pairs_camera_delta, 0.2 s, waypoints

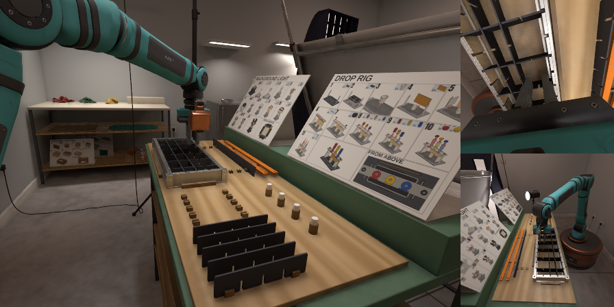R -138 -46 907, -5 96 27, 93 -6 37, 20. Camera 299, 5 -96 -27

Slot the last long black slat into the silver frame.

position x=+61 y=-6 z=+24 rotation rx=+0.1 ry=+0.0 rz=+0.0
